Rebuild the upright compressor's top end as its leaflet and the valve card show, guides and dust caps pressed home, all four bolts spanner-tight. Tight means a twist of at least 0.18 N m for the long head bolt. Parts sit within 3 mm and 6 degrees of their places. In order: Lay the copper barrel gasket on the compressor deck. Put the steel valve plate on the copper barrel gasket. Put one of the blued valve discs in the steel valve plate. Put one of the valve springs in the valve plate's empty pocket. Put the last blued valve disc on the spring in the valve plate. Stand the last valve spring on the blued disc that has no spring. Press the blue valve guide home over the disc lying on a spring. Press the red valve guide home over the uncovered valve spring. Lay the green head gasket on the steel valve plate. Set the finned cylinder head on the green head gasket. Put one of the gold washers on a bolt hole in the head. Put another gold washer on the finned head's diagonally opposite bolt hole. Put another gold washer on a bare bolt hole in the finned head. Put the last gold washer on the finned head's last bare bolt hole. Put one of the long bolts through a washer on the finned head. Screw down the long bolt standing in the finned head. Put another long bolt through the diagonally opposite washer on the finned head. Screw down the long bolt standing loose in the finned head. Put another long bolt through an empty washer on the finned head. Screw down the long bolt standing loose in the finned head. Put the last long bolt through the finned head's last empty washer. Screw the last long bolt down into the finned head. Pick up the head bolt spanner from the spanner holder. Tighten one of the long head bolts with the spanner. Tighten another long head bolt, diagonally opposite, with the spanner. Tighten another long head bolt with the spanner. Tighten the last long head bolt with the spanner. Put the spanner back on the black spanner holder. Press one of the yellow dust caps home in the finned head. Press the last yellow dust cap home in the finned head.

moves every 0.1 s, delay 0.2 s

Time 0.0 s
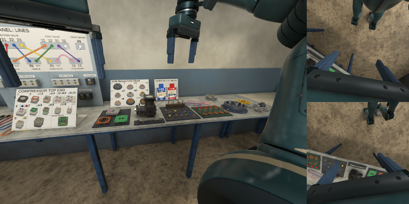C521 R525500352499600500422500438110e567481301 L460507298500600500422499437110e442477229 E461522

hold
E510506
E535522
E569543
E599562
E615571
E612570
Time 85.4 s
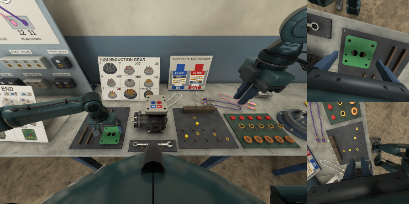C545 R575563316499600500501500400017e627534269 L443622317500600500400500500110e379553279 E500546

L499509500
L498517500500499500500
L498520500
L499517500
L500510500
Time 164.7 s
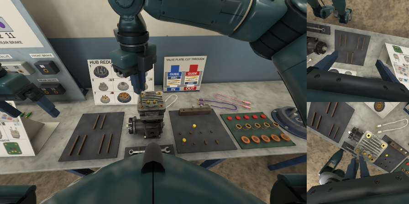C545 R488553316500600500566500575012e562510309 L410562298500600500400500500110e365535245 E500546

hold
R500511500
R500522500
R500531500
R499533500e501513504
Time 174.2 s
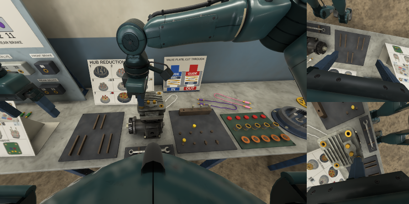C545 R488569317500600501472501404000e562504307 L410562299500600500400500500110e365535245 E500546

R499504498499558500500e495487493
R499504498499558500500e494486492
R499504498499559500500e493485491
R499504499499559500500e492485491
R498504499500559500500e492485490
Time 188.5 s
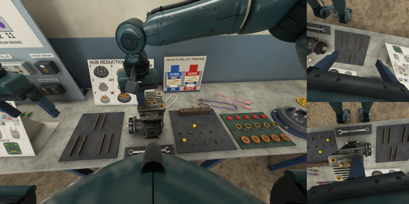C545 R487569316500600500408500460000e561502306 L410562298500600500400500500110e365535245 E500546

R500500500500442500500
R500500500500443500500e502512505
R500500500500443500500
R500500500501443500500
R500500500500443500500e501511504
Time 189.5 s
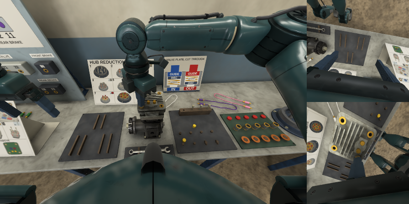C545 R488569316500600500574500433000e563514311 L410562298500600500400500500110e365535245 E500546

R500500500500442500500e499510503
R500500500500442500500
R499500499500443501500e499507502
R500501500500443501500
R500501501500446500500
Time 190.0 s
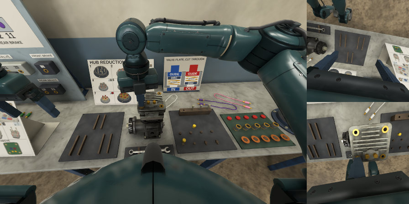C545 R487569316500600500592500540000e562521313 L410562298500600500400500500110e365535244 E500546

R500504500500465500500
R500507500500491500500e501501500
R500505500500521500500
R500504500500544500500
R500504500500556500500
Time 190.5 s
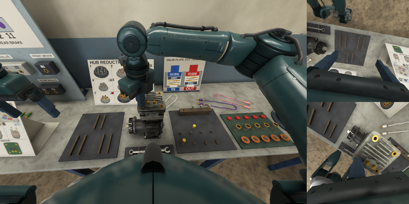C545 R487570317500600500564500577000e562523313 L410563298500600500400500500110e365535245 E500546

R501504500500559500500e501492498
R501504499499559500500e499491498
R501504499499558499500e500491498
R500504499499558499500e499492498
R500504498499559500500e499492498
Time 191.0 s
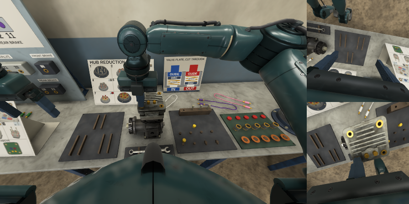C545 R487570317499600500599501489000e563519312 L410562298500600500400500500110e365535245 E500546

R500504498499559500500e500493498
R500504498499558500500e499490497
R500504498499558500500e498490497
R499504498499558500500e498490497
R499504498499558500500e498491497
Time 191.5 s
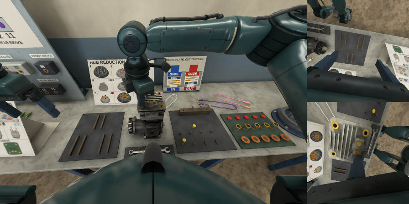C545 R488570317499600501531501405000e563513310 L410562298500600500400500500110e365535245 E500546

R499504498499558500500e497490496
R499504498499559500500e497489496
R498504498499559500500e497487495
R498504498499558500500
R498504498500558500500
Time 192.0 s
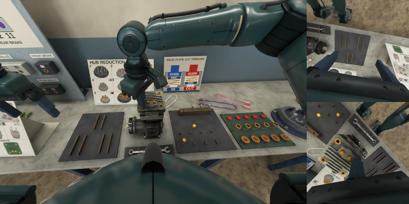C545 R488570317500600500433500426000e562506308 L410562299500600500400500500110e365535245 E500546

R498504499500558500500e496488494
R498504499500558501500e495486493
R498504499499559501500e495486493
R498504500499559501500e494485492
R498504500500559500500e492485491
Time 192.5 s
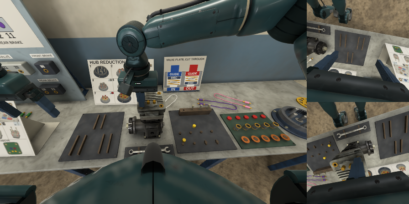C545 R488570317500600501400500509000e561501305 L410562298500600500400500500110e365535245 E500546

R500505500500559499500e492485491
R500505499499558500500e492485490
R500505500500554500500e492486490
R501505500500536500500e494491493
hold
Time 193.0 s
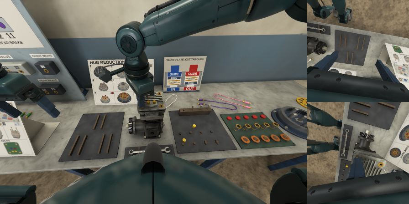C545 R487570317500600501465499594000e556491299 L410562298500600500400500500110e365535245 E500546

hold
hold
R501493499
R503483500499498499524
R513477508500488500500
R526480514500475500500
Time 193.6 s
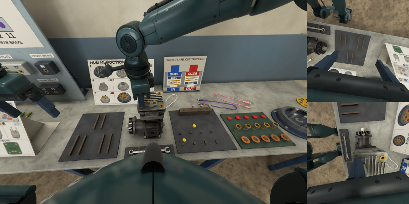C545 R488568316500600500477500597000e557489297 L410562298500600500400500500110e365535244 E500546

R535488519500467500500
R538496520500464500500e536513503
R539500520500462500500e535514502
R539501520500461500500e533516501
R539501521500462500500e531517500
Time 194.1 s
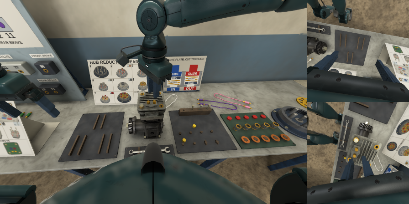C545 R501561324500600500438499578024e571492299 L410562298500600500400500500110e365535244 E500546

R539502521500462499500e529517499
R537505520500462499500e526517499
R535509519500462500500e523518499
R532514518500461500500e521519499
R531519516500461500500e519520499
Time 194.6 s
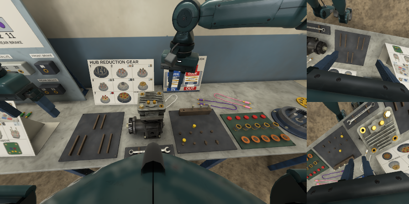C545 R523563336500600500401500513024e590503298 L410562298500600500400500500110e365535245 E500546

R528525515500462500500e517521499
R527530514500462500500e515522500
R526532514501462500500e513521500
R525533513501462500500
R524534513501461500500
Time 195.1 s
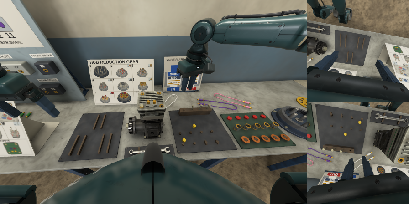C545 R537573343499600499412499452024e597512298 L410562298500600500400500500110e365535245 E500546

R525534513500461500500
R525534513500462500500
R524534513500463500500e505517500
R522534512501465500500e504516500
R520534510501469500500e503515500
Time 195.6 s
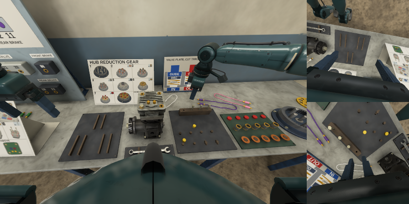C545 R552593351500600499469499405024e603526298 L410562298500600500400500500110e365535245 E500546

R512530506501481500500
R505524503500492500500
R501513501
hold
hold
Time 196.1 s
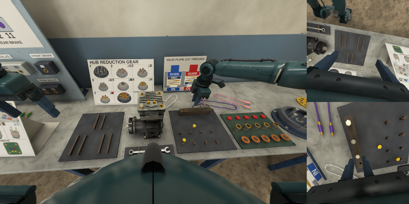C545 R559607355499600500506500400024e604532298 L410562298500600500400500500110e365535245 E500546

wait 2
R499505500
R498509500501499500500
R499511500
R500509500
R500506500
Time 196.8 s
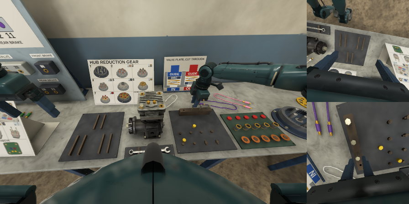C545 R558611355500600500507500400024e603534299 L410562298500600500400500500110e365535245 E500546

hold
hold
hold
R500500500500500500476
hold
hold
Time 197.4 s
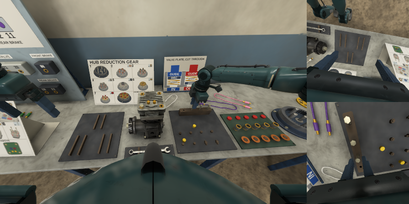C545 R558613355500600500507500400024e603534299 L410562298500600500400500500110e365535245 E500546

hold
hold
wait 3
R500489500
R500476500
R499464500500498500500
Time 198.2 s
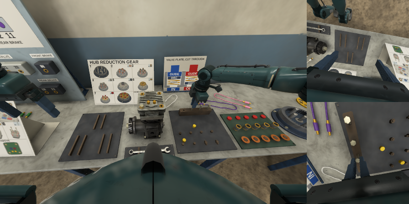C545 R558613355500600500507500400012e603534299 L410562298500600500400500500110e365535245 E500546

R496459499499495499500e500479497
R491455497499488500500
R485454495500480500500
R479455493500471500500
R475457492500465500500
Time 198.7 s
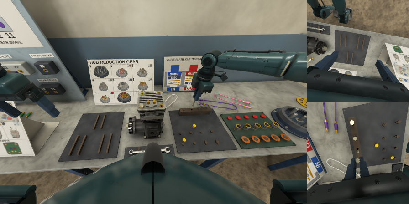C545 R556592354500600500519500402012e604524297 L410562298500600500400500500110e365535245 E500546

R473459492500463500500e488482504
R473458491500462500500e486481505
R473458491500462500500e485482505
R473459491500462500500e483485506
R473460491500463500500e482484505
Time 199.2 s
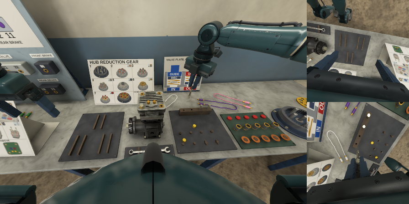C545 R542570349500600500575500433012e598516299 L410562298500600500400500500110e365535244 E500546

R472460491500463500500e480484505
R470465490500462500500e478486506
R467472489500462500500e476489507
R462481488500462500500e473492509
R458489487500463500500e471495510
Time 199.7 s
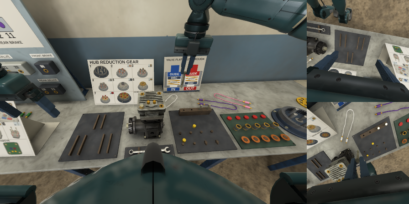C545 R529551345500600500599500489012e589509302 L410562298500600500400500500110e365535245 E500546

R457498485499464500500e470499510
R460504486499467500500e473502509
R474512491500479501500
R488516496500491501500
R498512499
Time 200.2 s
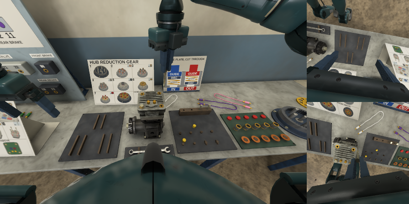C545 R506547337501600500583500556012e573508307 L410562298500600500400500500110e365535244 E500546

hold
hold
hold
R501503500
R502507499
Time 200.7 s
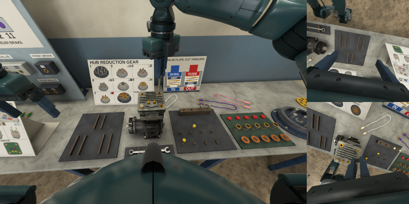C545 R505551336500600500580500559012e573509308 L410563298500600500400500500110e365535244 E500546

R501509499
R500508499
R500505500
hold
hold
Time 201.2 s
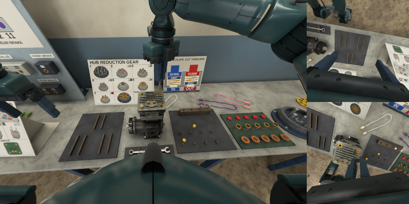C545 R505555336500600500581500559012e574511308 L410563298500600500400500500110e365535244 E500546

R500500500
R500502500
R500511500
R500521500
R500530500e503512503
R499533500e502512503
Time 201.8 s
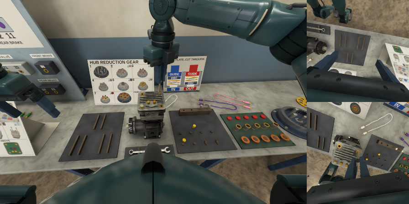C545 R505558336500600500581500559012e574512308 L410563298500600500400500500110e365535245 E500546

R499527500e502510502
R500518500
R500508500
hold
hold
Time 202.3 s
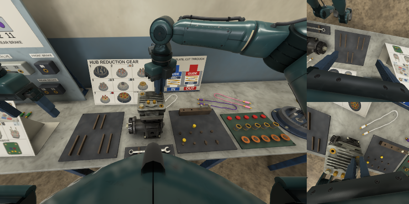C545 R505570337500600500581500559012e575518310 L410562299500600500400500500110e365535245 E500546

R499503500500523500500
R499503500500546500500
R499503500500557500500e499492498
R499503500500558500500
R499503500500558500500
R500503500500558500500e498492498
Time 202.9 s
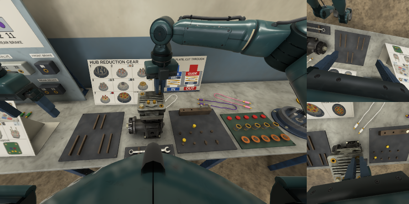C545 R505570337500600500600500500012e575515309 L410562299500600500400500500110e365535245 E500546

R500503500500558500500
R500503500499558499500e497489497
R500503500499558500500
R500503499500558500500
R501503499500558500500e497490497
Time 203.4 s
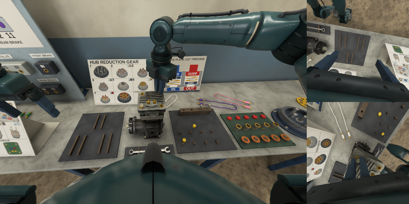C545 R505570337500600500551500414012e574510308 L410562299500600500400500500110e365535245 E500546

R501503499499558500500
R501503499499559500500e496489496
R501503499499559500500
R501503498499558500500e495488496
R501503498499558500500
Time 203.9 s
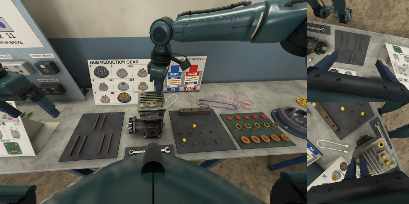C545 R505570337499600501450501413012e573505306 L410562298500600500400500500110e365535245 E500546

R501503498499558500500e493488495
R500503498499558500500
R500503498499558500500e492487494
R500503498499558500500
R500503498499558500500e491487494
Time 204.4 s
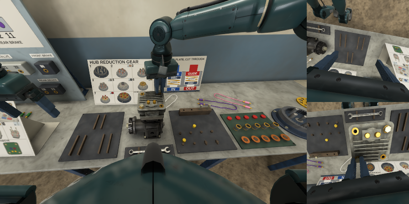C545 R505570337500600501400500499012e570498303 L410562298500600500400500500110e365535245 E500546

R500503498499559500500
R500503498499559500500
R499503498499554500500
R499503498499535500500e498498499
hold
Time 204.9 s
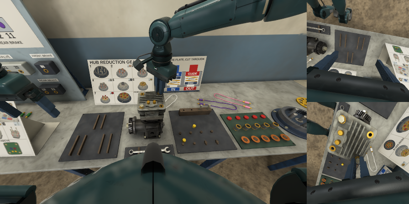C545 R505570337500600501449499586012e566492299 L410562298500600500400500500110e365535245 E500546

hold
hold
R500500500500500500500
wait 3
R500500500500500500510
R500500500500500500507
